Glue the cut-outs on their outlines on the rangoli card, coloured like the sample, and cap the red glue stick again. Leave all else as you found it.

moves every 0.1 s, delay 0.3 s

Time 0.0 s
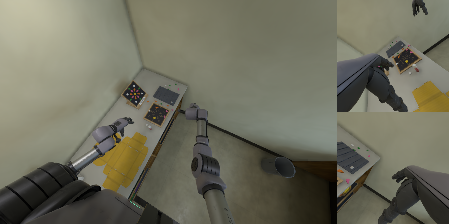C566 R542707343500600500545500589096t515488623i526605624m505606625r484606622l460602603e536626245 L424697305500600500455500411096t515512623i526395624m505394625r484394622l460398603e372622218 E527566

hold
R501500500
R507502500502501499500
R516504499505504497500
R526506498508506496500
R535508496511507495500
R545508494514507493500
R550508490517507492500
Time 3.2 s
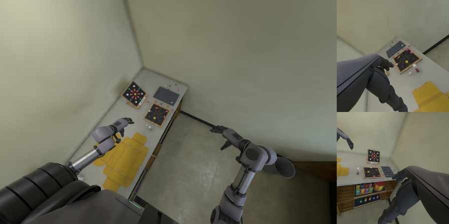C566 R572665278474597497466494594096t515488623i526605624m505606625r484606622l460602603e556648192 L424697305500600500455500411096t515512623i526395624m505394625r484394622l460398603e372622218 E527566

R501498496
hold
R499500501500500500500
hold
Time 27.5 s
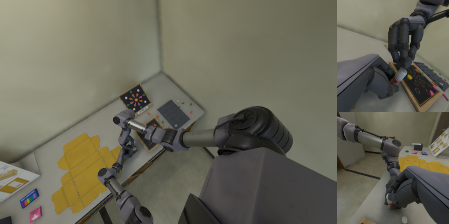C564 R442691273538582458426500432000t515539624i521556626m505552625r489540565l473538559e508637273 L442709273576547545551500414011t514469624i521445626m505441624r488458556l472460551e474643194 E440565

Rt506538476i498476489m500480487
Rt506537476i498478489r500500497l500500498
Rt505527483i499485493m500489492r500500499
R499499501t501500497i500504499m500509500r500500501l500500501
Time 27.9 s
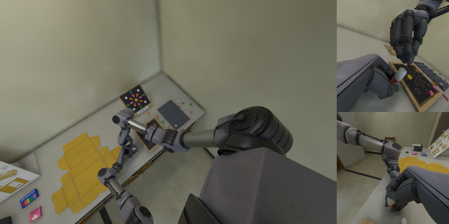C564 R442689273539582458426500432000t515546622i521553625m505548624r489540563l473538557e508637273 L442709273576547545551500414011t514469624i521445626m505441625r488457556l472460551e474643194 E440565

R498498502t500474502i502521501m500524502r500500504l500500503
R498498503t499467502i502523501m500529503
R498498503t499471503i502520501
R497499503i501509500
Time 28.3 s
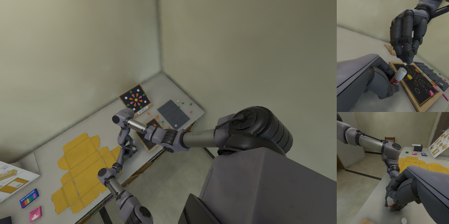C564 R442689273539582458426500432000t515544621i522559625m505556624r489540564l473538558e508636273 L442709273576547545551500414011t514469624i521445626m505441625r488457556l472460551e474643194 E440565

R496498503
R497498504
R497497504i500499500
R497498503t501501500m500500499
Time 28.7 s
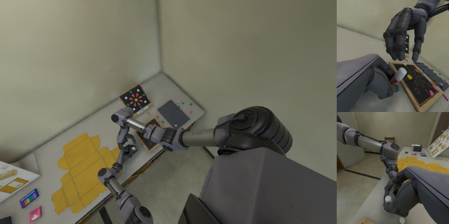C564 R441688275539582458426500432048t514515624i523579626m505578626r489540566l473538559e506635275 L442709273576547545551500414011t514469624i521445626m505441625r488457556l472460551e474643194 E440565

R497498502i500499499m500499499
R498499502
R498499502t500501501
hold
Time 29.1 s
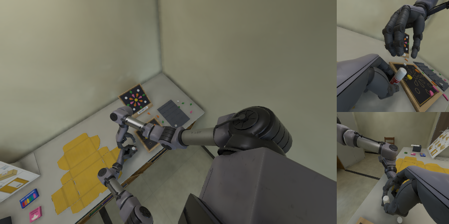C564 R439687276539582458426500432047t515515624i523578626m505578625r489540566l473538559e505634276 L442709273576547545551500414011t514469624i521445626m505441625r488457556l472460551e474643194 E440565

R501508499
R505521495
R507525493
R507520493
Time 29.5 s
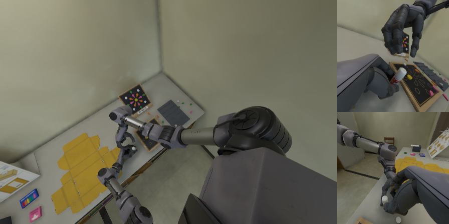C564 R439688277539582458426500432046t515516625i523577625m505577625r489540566l473538559e505634277 L442709273576547545551500414011t514469624i521445626m505441625r488457556l472460551e474643194 E440565

R505512494
R504508495
R502505498
hold
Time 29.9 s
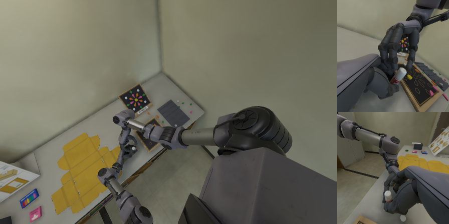C564 R442696274539582458426500432046t515516625i523577625m505577625r489540566l473538559e506635276 L442709273576547545551500414011t514469624i521445626m505441625r488457556l472460551e474643194 E440565

hold
Lt509457477i498524488m500519490
Rt500501499
Rt500504499i500497500m500496500
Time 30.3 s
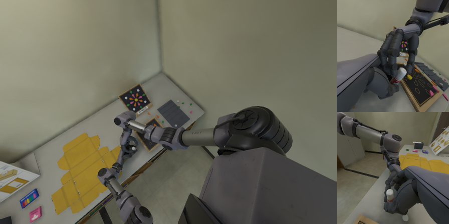C564 R442698273539582458426500432046t515516625i523577625m505577625r489540566l473538559e506635275 L442709273576547545551500414011t514469624i521445626m505441625r488457556l472460551e474643194 E440565

Rt500505500i500496500m500495500
Ri500496500m500495500
Rt500503500i500496500m500495500
Rt500504500i500496500m500495500
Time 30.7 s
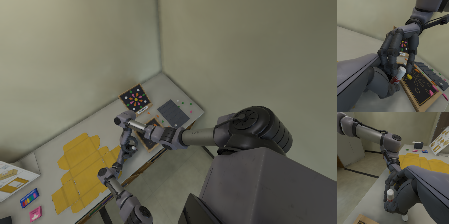C564 R442698273539582458426500432040t515519624i523575625m505574625r489540566l473538559e506635275 L442709273576547545551500414011t516469624i521444626m505442624r488457556l472460551e474643194 E440565

Rt500504500i500496500m500495500
Rt500504500i500496500m500495500
Rt500504500i500496500m500495500
Rt500504500i500496500m500495500
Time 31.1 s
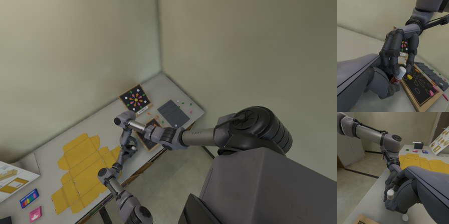C564 R442698273539582458426500432031t515524624i523570625m505568625r489540566l473538559e506635275 L442709273576547545551500414011t516469624i521444626m505442624r488457556l472460551e474643194 E440565

Rt500504500i500496500m500495500
Rt500504500i500496500m500495500
Rt500504500i500496500m500495500
Rt500504500i500496500m500500499
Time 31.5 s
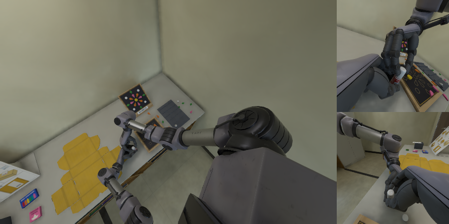C564 R442698273539582458426500432021t515528624i522566625m505562625r489540566l473538559e506635275 L442709273576547545551500414011t516469624i521444626m505442624r488457556l472460551e474643194 E440565

Rt500499500i500496501m500501500 Lt506457478
Rt501514496i500494498m500492497r500500499
Rt504533486i499485494m500483492r500500497l500500498
Rt504535485i499484493m500483492
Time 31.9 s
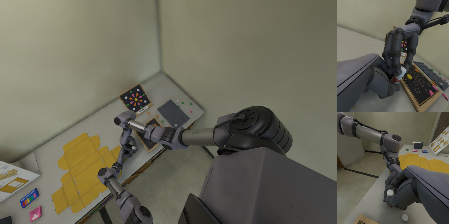C564 R442698273539582458426500432017t515530625i522563626m505561625r489540566l473538559e506635275 L442709273576547545551500414011t516469624i521444626m505442624r488457556l472460551e474643194 E440565

Rt505537482i499482493m500480490r500500497l500500497
Rt505537481i499482492m500479489r500500497
Rt506537481l500500498
Ri498481492r500500497l500500498
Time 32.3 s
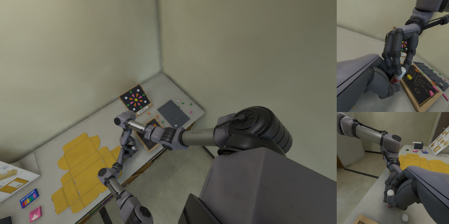C564 R442698273538582458426500432013t514533624i522561625m505560626r489540563l473538557e506635275 L442709273576547545551500414011t516469624i521444626m505442624r488457556l472460551e474643194 E440565

Rm500478488r500501497l500500498 Lt505457478
hold
R500498499t506535482r500501497l500501498
R500496499t507538479i498479491m500477487r500501498l500501498
R500495500t508542475i498477489m500475485l500501498
